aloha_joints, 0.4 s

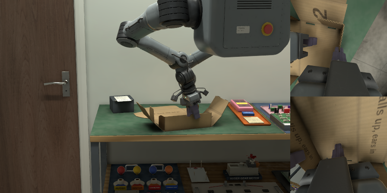R joints 70 -10 -124 32 -66 24 49, 494 -39 15, -25 0 -97, 97 -1 -25, 0. L joints 74 17 -113 94 -46 -12 71, 396 -22 65, 0 -31 -95, -100 1 0, 3. Torso joints 767. Base. Camera -1347 794 610, 93 -30 -23, -31 -95 0
[1.285, 0.297, -1.968, 1.634, -0.794, -0.207, 1.232, 0.03, 1.215, -0.171, -2.164, 0.560, -1.148, 0.418, 0.859, 0.00, 0.767, 0.000, 0.000, 0.000]

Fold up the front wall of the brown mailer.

[1.278, 0.295, -1.972, 1.624, -0.785, -0.207, 1.222, 0.00, 1.266, -0.131, -2.118, 0.621, -1.167, 0.375, 0.866, 0.00, 0.766, 0.000, 0.000, 0.000]
